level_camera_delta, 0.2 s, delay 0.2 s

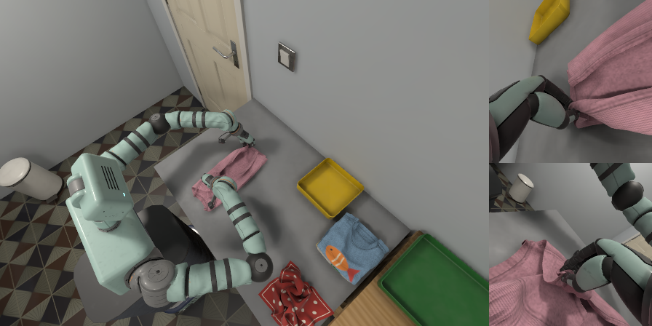R -260 937 404, -15 98 15, -69 -21 69, 0, tips 11 37 102, 19 45 105, 3 48 105. L -91 957 609, -9 99 13, -95 -12 27, 0, tips 14 -37 102, 14 -48 105, 4 -44 103. Base. Camera 983, -10 88 47, 99 11 0

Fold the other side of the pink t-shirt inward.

R502517498501495500500t505521489i497484492m501491495 L501504500501501501500t502480490i503516493m500504498 B500500500
